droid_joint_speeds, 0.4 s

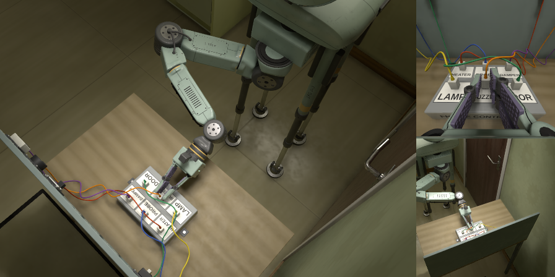R joints 68 99 -90 139 -155 73 91, 771 -6 74, 94 -6 -34, -7 -100 0, 17. Torso joints 523. Camera 1004 316 1250, -35 -25 -90, -63 77 3

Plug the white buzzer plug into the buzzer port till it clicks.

[-0.03, -0.03, -0.06, -0.02, 0.00, 0.02, -0.01, 1.00, -0.001]
